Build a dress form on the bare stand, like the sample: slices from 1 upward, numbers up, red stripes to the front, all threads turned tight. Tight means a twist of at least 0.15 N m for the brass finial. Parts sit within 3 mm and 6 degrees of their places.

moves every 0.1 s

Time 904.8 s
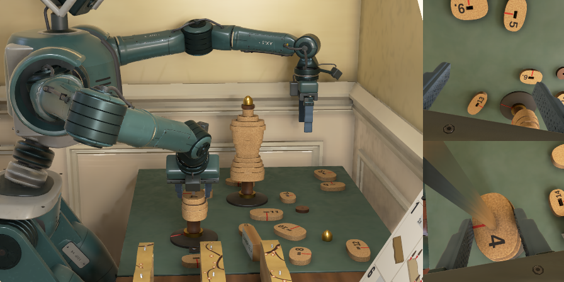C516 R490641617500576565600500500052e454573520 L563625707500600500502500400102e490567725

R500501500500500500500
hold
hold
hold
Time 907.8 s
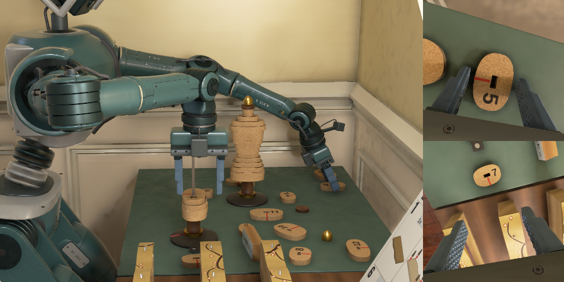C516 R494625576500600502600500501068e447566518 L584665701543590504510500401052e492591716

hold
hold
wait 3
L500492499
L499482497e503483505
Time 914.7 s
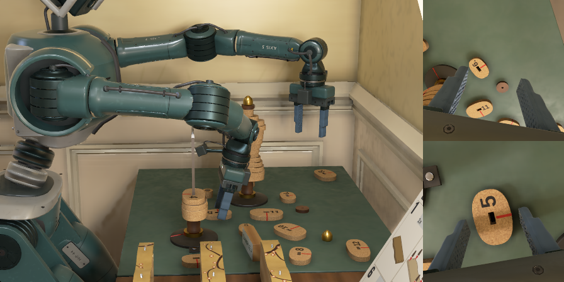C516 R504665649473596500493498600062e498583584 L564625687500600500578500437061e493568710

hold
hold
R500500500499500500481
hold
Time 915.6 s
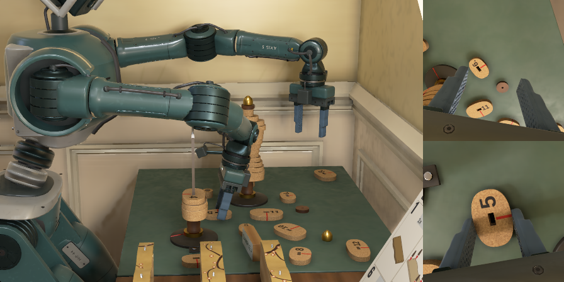C516 R504666649473596499493499600045e498584584 L564625687500600500578500437061e493568710

R498484498501497500500
R492469492501490500500
R484458486500482501500
R478451482500476500500
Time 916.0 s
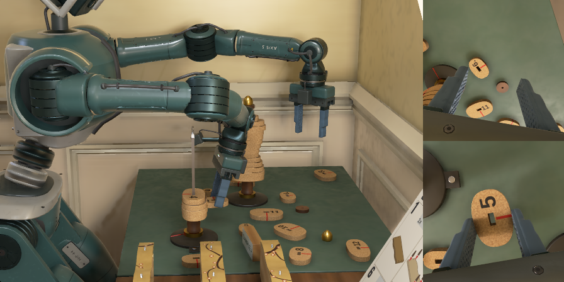C516 R501655646474596497479498598045e498576580 L564625687500600500578500437061e493568710

R473449481500473500500
R470448482499471500500
R469448484499470501500e493467490
R470450484499469501500e492469491
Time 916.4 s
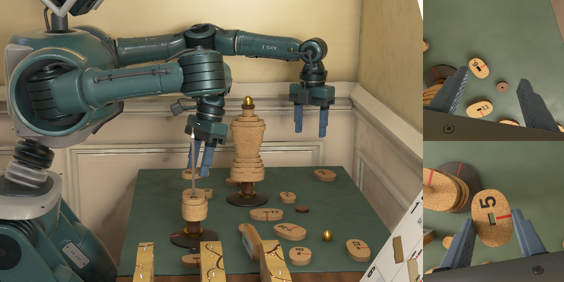C516 R489633639478597487442498582045e495563574 L564625687500600500578500437061e493568710

R472450483500468501500e490471490
R474450480500468501500
R478451477500468501500
R487453471499467500500
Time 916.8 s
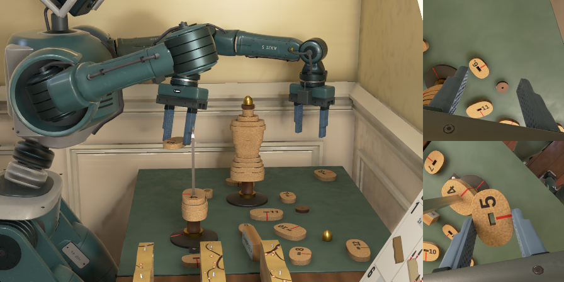C516 R479615632485597480415498552045e491552568 L564625687500600500578500437061e493569710

R497457466499469500500
R507466464499473501500e479484467
R513476467500478501500e476483468
R515487476500484501500e480487476
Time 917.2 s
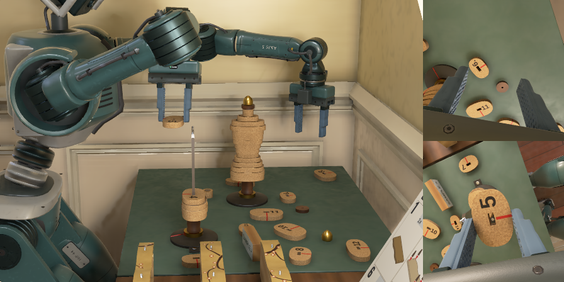C516 R480598616497597476400499509045e482545555 L564625687500600500578500437061e493568710

R512494486499490500500e489494487
R508498494499495500500e496498496
hold
hold
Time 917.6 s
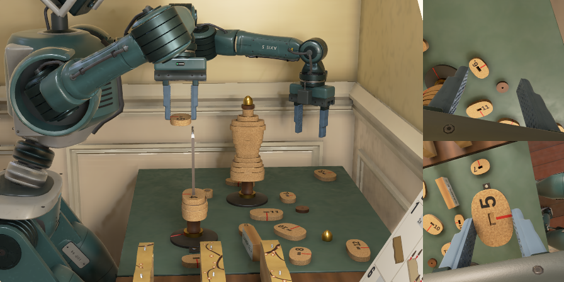C516 R483597613499597475400499499045e479544552 L564625687500600500578500437061e493568710

hold
R508502506
R516504511500499500500
R516506512
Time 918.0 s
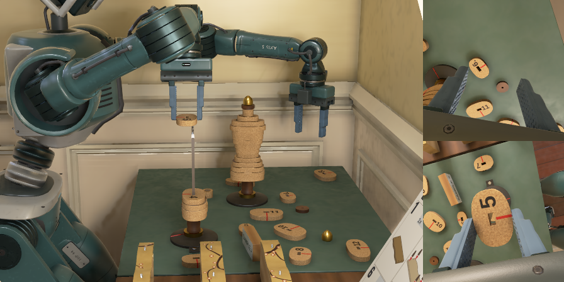C516 R486597615499597475400499499045e481544554 L564625687500600500578500437061e493568710

R511506508
R505504503
R502501501
hold
R500500500
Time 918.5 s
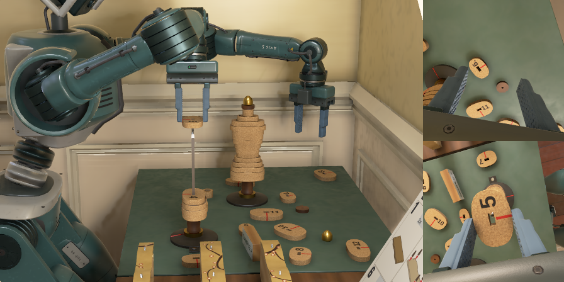C516 R489599617499597475400499498045e482545556 L564625687500600500578500437061e493568710

hold
R500502500
R500504500501500500500
R500505500
R500504500
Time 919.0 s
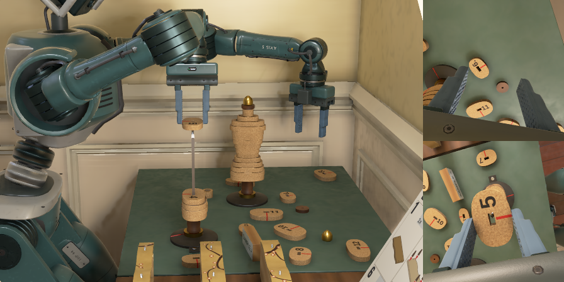C516 R489600617499597476400499498045e483546556 L564625687500600500578500437061e493568710

R500503500
hold
R500500500
hold
R500500500
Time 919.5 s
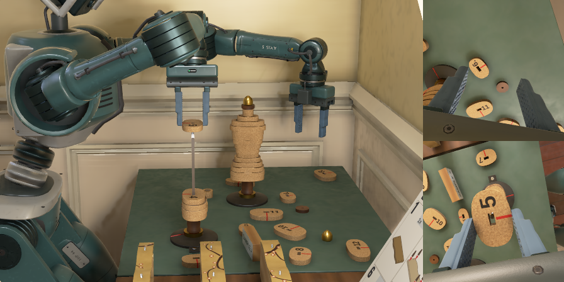C516 R489601617499597476400499498045e483546556 L564625687500600500578500437061e493568710

R500505500
R500510500
R500513500
R500514500
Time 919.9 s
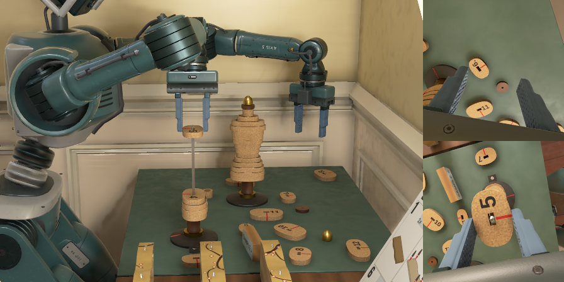C516 R489605617499597476400499498045e484548556 L564625687500600500578500437061e493568710

R499515500
R500514500501500500500
R500509500508500500500e494506485
R500503501515500500500
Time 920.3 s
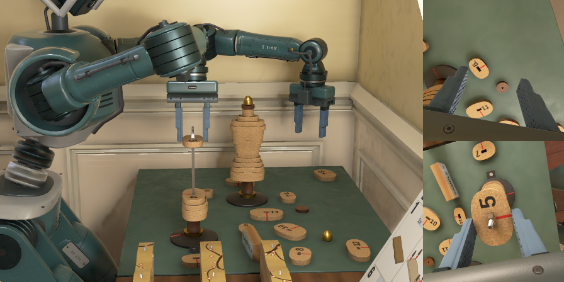C516 R489610617499598480400499498045e484551554 L564625687500600500578500437061e493568710

R500499500519500500500
R500498500520500501500
R500498500520500501500
R500498500519500501500
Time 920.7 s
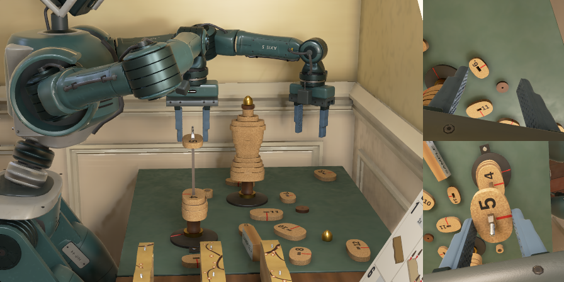C516 R489609617499600508400499498045e476557539 L564625687500600500578500437061e493568710

R500499500519500501500
R500499500519500501500
R500499499519501500500
R500499499519501500500
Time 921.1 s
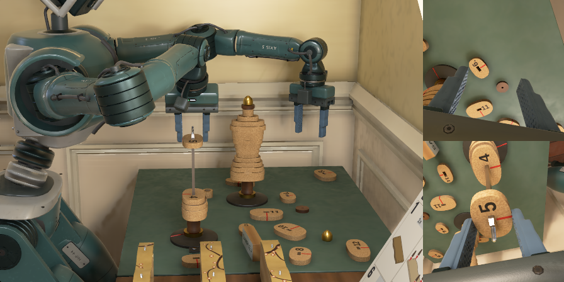C516 R489609617499592539400500499045e465566528 L564625687500600500578500437061e493568710

R500499499519500501500
R500499499519500501500
R500499499519500501500
R500499499519500500500
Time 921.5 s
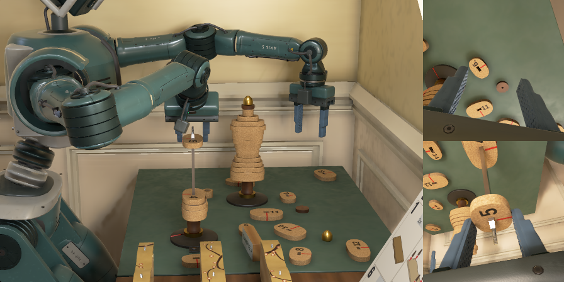C516 R490608617499578563400499499045e453573520 L564625687500600500578500437061e493568710

R500499499519500500500
R500503498517500501500
R500519499508500501500
R500539499499500500500
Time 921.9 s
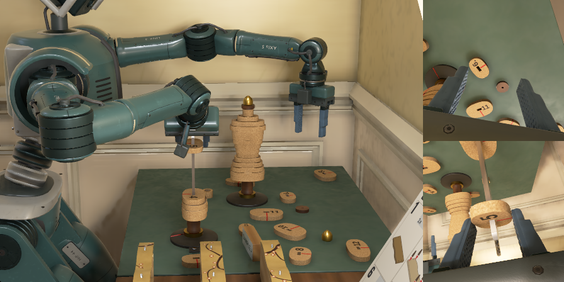C516 R490613616500565576400500499045e444578516 L564625687500600500578500437061e493568710

R500551500496500500500e507506502
R500553500
R500545500
R499534499
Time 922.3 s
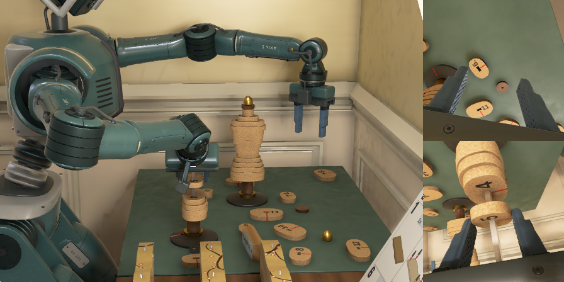C516 R490631616500567574400500500045e446581517 L564625687500600500578500437061e493568710

R500521500
R500512500500500500517
R500505500
hold
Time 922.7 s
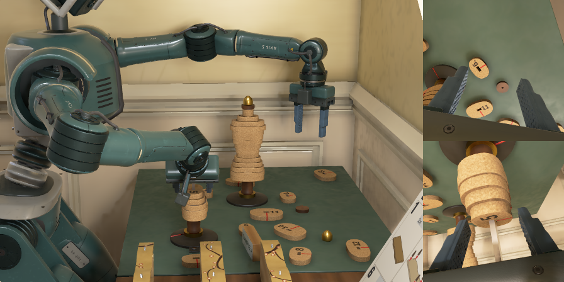C516 R490637616500567574400500500062e447583517 L564625687500600500578500437061e493568710

R500500500
hold
hold
R500492495
R501482491498500500500
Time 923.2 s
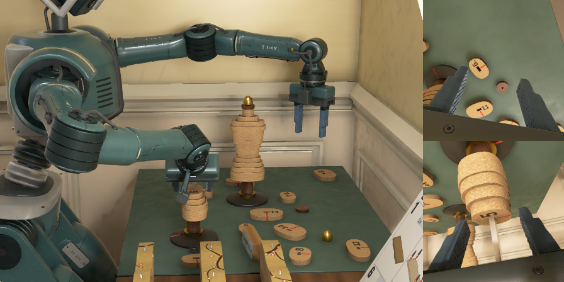C516 R490636616499567574400500500062e446582517 L564625687500600500578500437061e493568710

R501467490496500500500
R501454493493500500500
R502444498490500500500
R503441503488499500500e520480507
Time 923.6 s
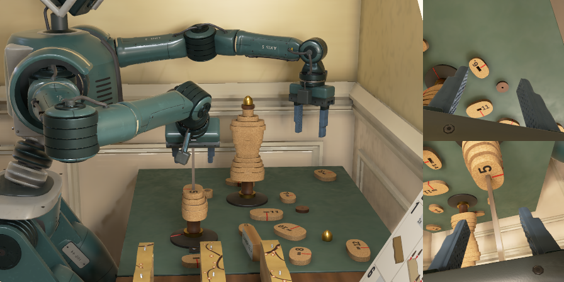C516 R490619613500574568400500500062e445578517 L564625687500600500578500437061e493568710

R505443508487499500500e533475515
R509449512486500499500e539470521
R515461519485500499500e548470531
R521476525483500500500e552468540
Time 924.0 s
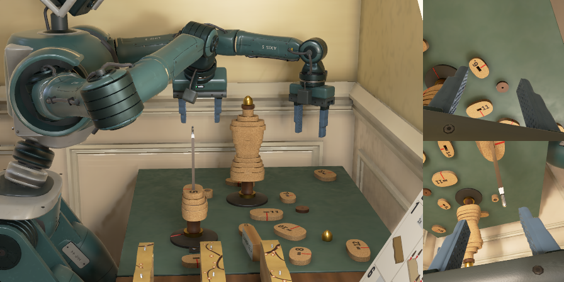C516 R495596619499587549400500499062e461566525 L564625687500600500578500437061e493568710

R524503528481500500500
R525528527480500499500
R524545524481500499500
R523551522482500499500
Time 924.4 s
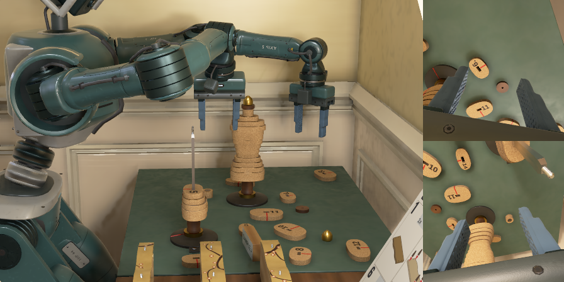C516 R504605629499597526400499499062e480559544 L564625687500600500578500437061e493568710

R524552522484500499500e532506549
R524548522486500499500e527507549
R522534519489500500500e520505543
R517517515493500500500
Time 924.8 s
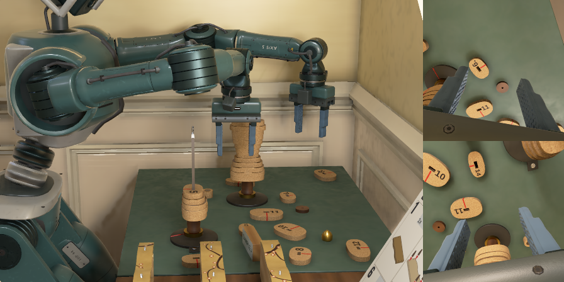C516 R515624638498600504400498499062e492561564 L564625687500600500578500437061e493568710

R510506509
R504502503499500499500
R501500500
hold
